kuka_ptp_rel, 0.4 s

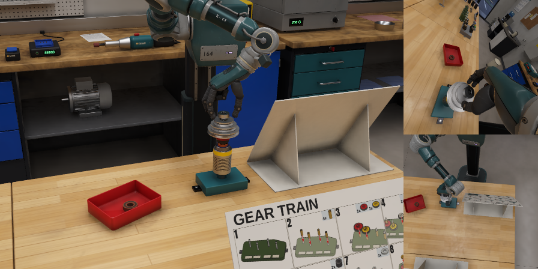R joints 120 11 -126 85 110 -102 157, 540 -79 1089, 0 -1 -100, -14 -99 0, 45, tips 15 16 125, 24 77 126, 6 76 126, -10 40 65, -22 40 58. Torso joints 737. Base. Camera 1736 -421 1583, -89 21 -41, 22 97 1

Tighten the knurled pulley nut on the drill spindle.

PTP_REL {A1 5.00, A2 10.39, A3 0.97, A4 20.43, A5 -22.84, A6 17.04, A7 -29.72}
GRIP(45.0)
SET_index({index_x -0.9, index_y 0.7, index_z 0.0})
SET_little({little_x -0.3, little_y 0.2, little_z 0.9})
SET_torso({t1 -1.2})
